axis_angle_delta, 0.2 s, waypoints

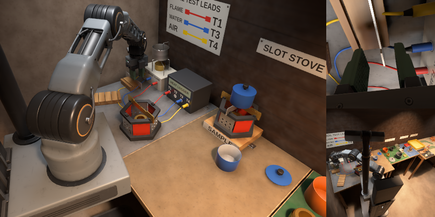R 409 469 937, -1 0 -100, 98 21 -1, 38. Base. Camera 88 -449 1485, 36 70 -62, 90 -43 4

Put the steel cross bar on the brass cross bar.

position: -0.2 0.6 -1.9; rotation: -0.70 -0.71 0.00 0.6; gripper: 1.7
base: 0.0 0.0 0.0
